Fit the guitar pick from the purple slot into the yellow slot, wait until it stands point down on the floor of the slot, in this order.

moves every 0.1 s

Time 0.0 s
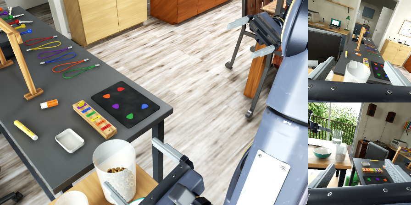C541 R561592428411507454455467583110e650528421 L487600326433509574572480567110e546525312

L500500500500500500494
L496498506500499498500
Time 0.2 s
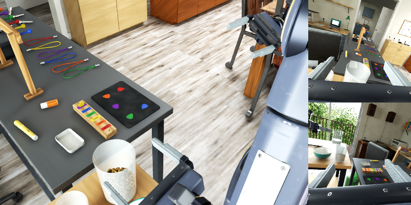C541 R561592428411507454455467583110e650528421 L487600326433509574571480567110e546525312

L490496517500498494488
L483495529500498490500
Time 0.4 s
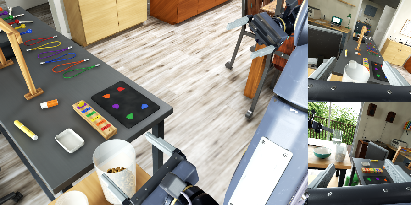C541 R561592428411507454455467583110e650528421 L484599331433513573569476568098e550524314

L478495539500497487488
L476496543500496486500
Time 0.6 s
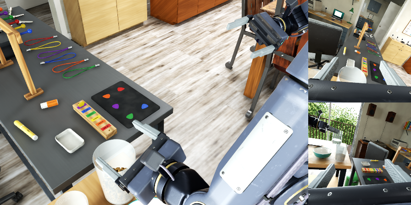C541 R561592428411507454455467583110e650528421 L479598340433519571565469570091e558523317

R501499499 L475497545499496485494
L475500544499496485500
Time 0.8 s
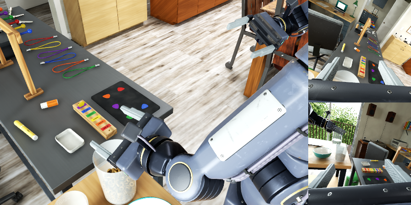C541 R561592428411507454455467583110e650528421 L473598350434527569559463571085e564524317

L476502544499496486494e498501493
L476504545499496486500e486501491
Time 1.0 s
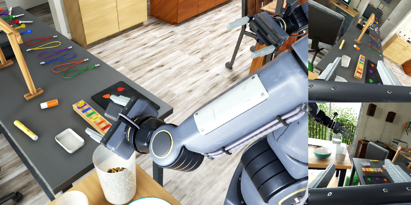C541 R561592428411507454455467583110e650528420 L468598359435535567553458573079e563524315

L477506545499495486494e476501487
L477508546498495486500
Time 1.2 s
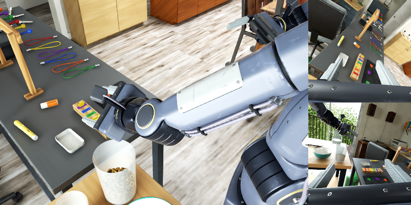C541 R561592428411507454455467583110e650528420 L463600369436542565546453576073e558524312

L478510545498494486500
L484508533499495490500
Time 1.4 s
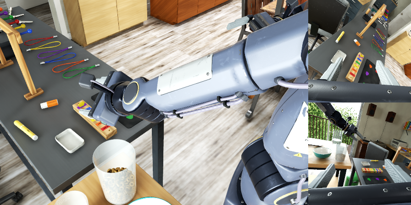C541 R561592428411507454455467583110e650528420 L458602379438549561538450578073e549525309

L494503515499498495500
Le494502495
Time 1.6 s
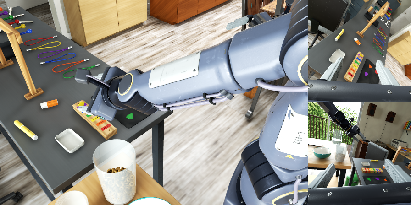C541 R561592428411507454455467583110e650528420 L457603380439551560536450579073e544526308

hold
hold
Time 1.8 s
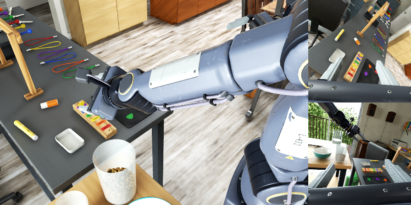C541 R561592428411507454455467583110e650528421 L457602380439551560536450579073e544526307

Le498502496
hold
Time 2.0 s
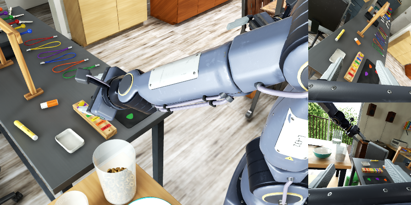C541 R561592428411507454455467583110e650528421 L457603381439551560536450579073e544527306

hold
Le498502496
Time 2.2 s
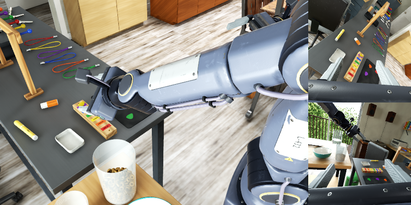C541 R561592428411507454455467583110e650528421 L457603380439551560536450579073e543527306

hold
hold
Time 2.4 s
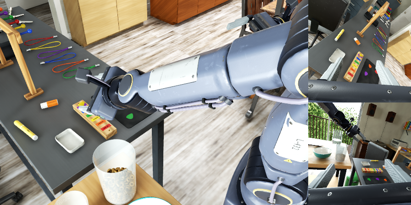C541 R561592428411507454455467583110e650528420 L457603380439551560536450579073e543527305

Le498501497
hold
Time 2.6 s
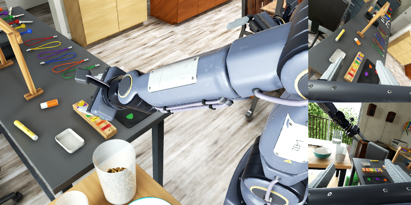C541 R561592428411507454455467583110e650528420 L457603381439551560536450579073e543527304

L500500503500500499494
L494504510500497497500
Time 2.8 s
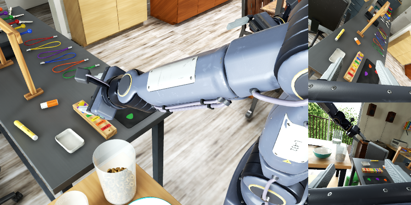C541 R561592428411507454455467583110e650528421 L457603381439552560535450579073e542527304

L489507520499496494500
L488510526498495492500e477501524
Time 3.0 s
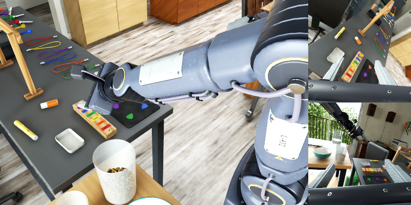C541 R561592428411507454455467583110e650528421 L454605386440556557529449581067e537528307

L486513531497493491494e478500538
L483517539496490489488
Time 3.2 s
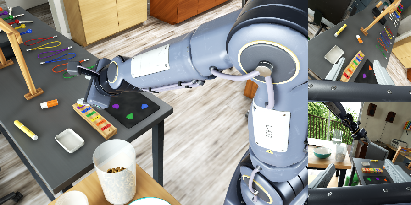C541 R561592428411507454455467583110e650528421 L451608393441561553521449583056e533528314

L481520542494488488500
L481522537494487488493
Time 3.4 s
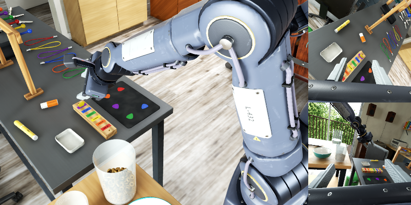C541 R561592428411507454455467583110e650528420 L446613402443569544508452587049e527529327

L484522532494487490500
L486522528494486491494
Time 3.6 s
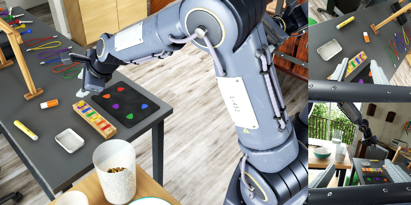C541 R561592428411507454455467583110e650528420 L443618409444575535496455589043e522532338

L487521527494485491500
L488522526493485492494
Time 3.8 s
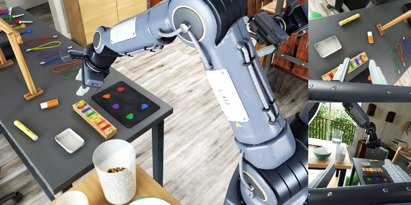C541 R561592428411507454455467583110e650528420 L440622413446579527486459590042e519536348

L489522523493485492500e482526541
L490522521494485493494e478530534
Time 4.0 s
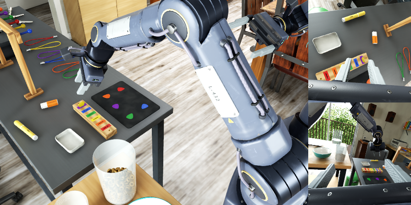C541 R561592428411507454455467583110e650528420 L437628420449585514470467590031e515541357

L490522518494485493500e477535530
L491523518494485493500e478539532
